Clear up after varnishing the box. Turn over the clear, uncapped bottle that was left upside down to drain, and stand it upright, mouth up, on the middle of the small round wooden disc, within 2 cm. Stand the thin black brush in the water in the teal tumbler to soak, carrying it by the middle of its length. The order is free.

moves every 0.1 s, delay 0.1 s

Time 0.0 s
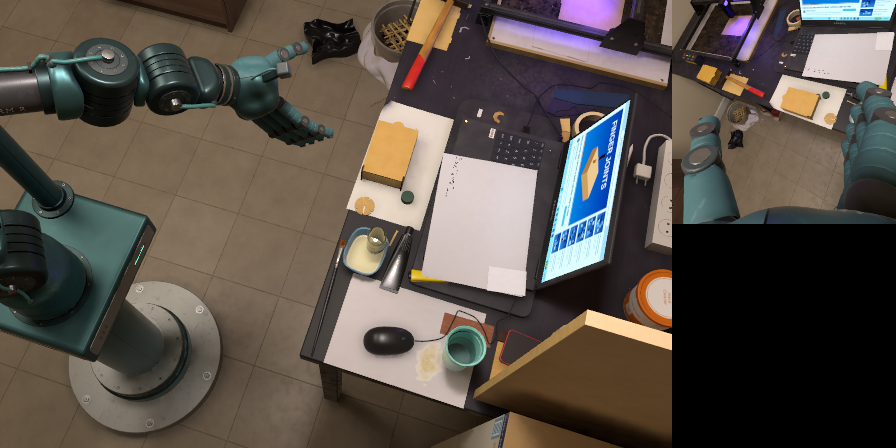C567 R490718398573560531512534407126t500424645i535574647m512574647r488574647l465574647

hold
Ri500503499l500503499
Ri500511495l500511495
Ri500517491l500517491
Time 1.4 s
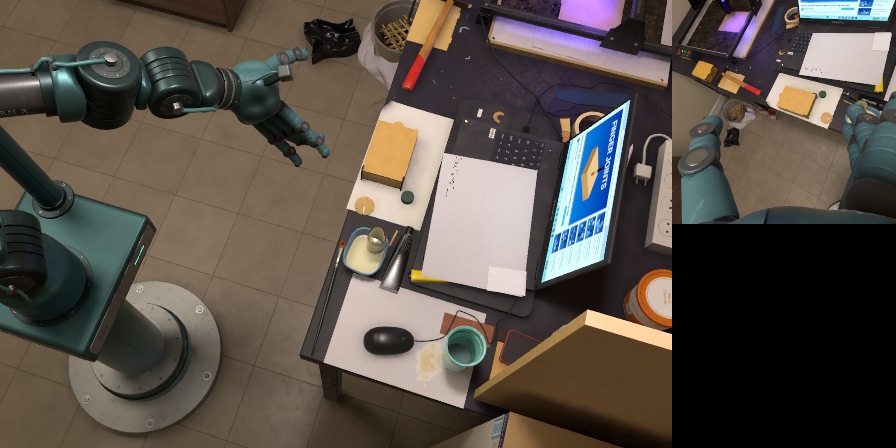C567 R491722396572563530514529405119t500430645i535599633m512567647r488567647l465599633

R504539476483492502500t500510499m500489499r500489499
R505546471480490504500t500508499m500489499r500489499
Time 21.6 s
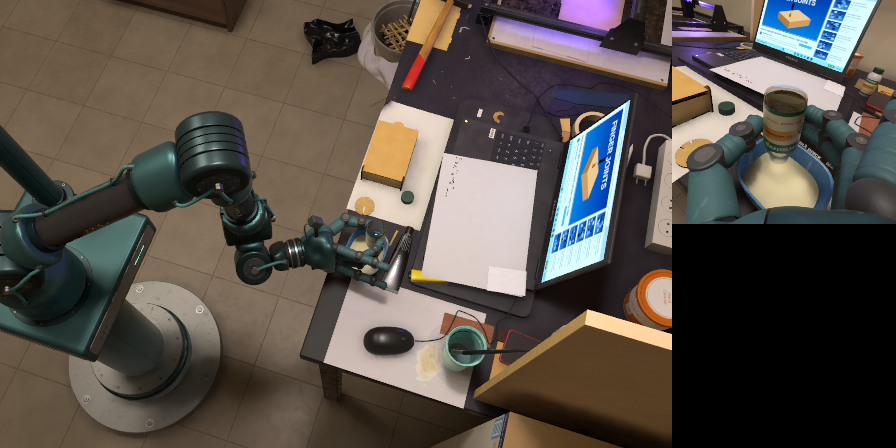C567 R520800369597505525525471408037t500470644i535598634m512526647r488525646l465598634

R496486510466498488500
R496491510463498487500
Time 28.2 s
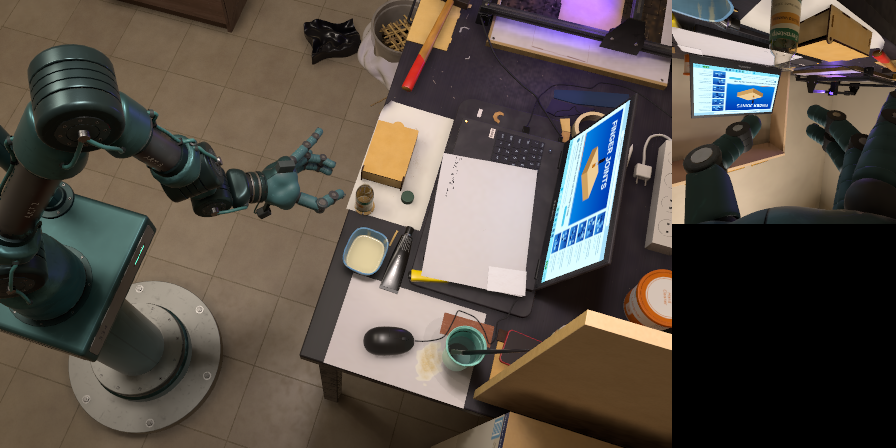C567 R500782390589538526468509594046t500467644i535598634m512531647r488531646l465598634

hold
Ri500504496l500504496
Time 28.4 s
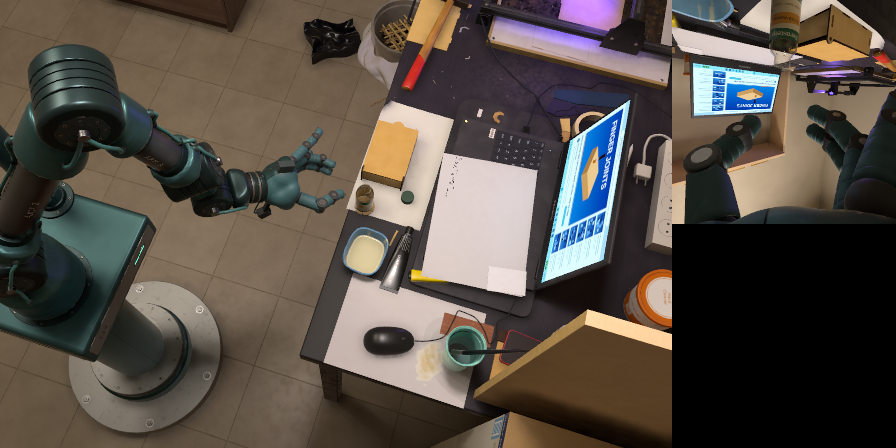C567 R500782390589538526468509594046t500467644i535598634m512531647r488531646l465597634

hold
hold
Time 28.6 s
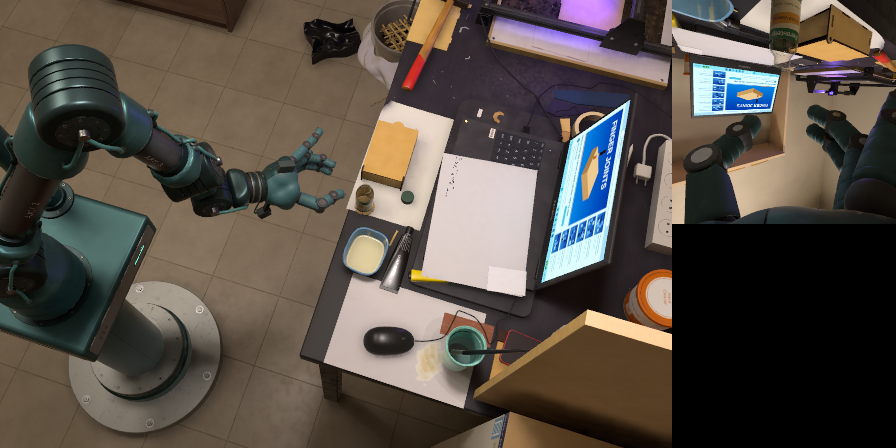C567 R500782390589538526468509594046t500467644i535597634m512531647r488531646l465597634

hold
hold
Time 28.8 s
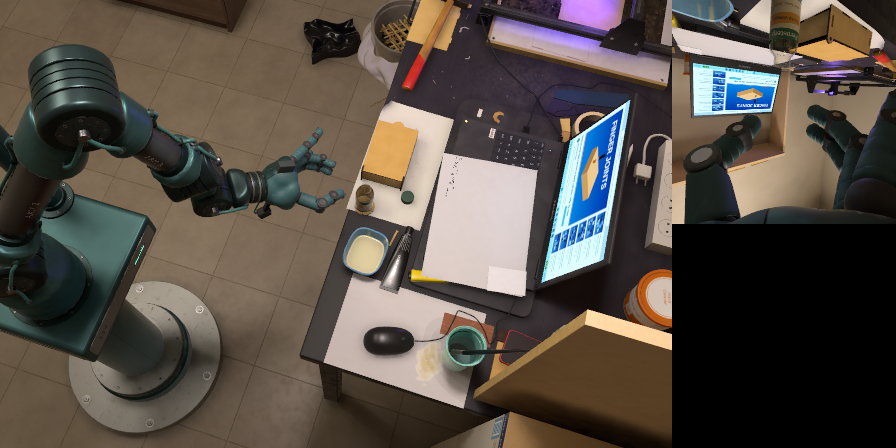C567 R500782390589538526468509594046t500467644i535597634m512531647r488531646l465597634

Ri500504497l500504497
hold
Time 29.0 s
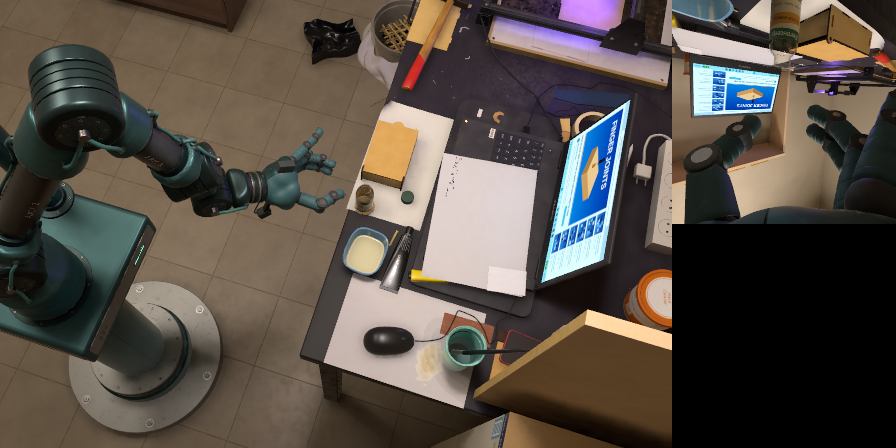C567 R500782390589538526468509594046t500467644i535597634m512531647r488531646l465597634

hold
Ri500504496l500504496
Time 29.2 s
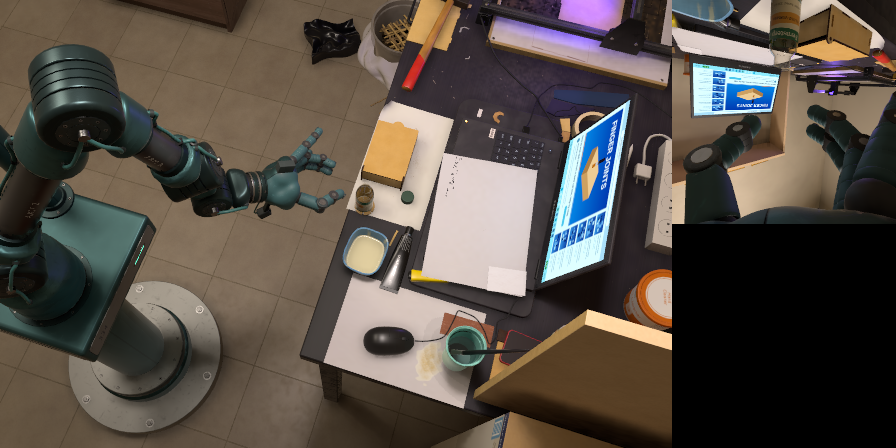C567 R500782390589538526468509594046t500467644i535599632m512531647r488531646l465599632

hold
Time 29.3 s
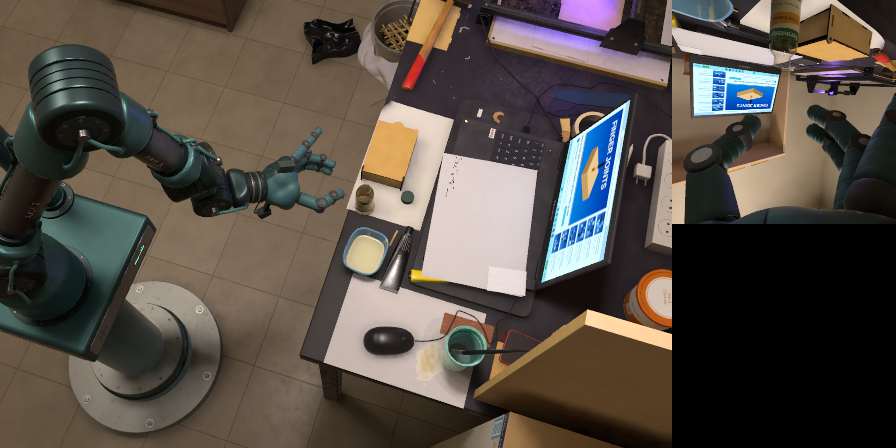C567 R500782390589538526468509594046t500467644i535600632m512531647r488531646l465600632

Ri500504497l500504497
hold
hold
Ri500501499
done
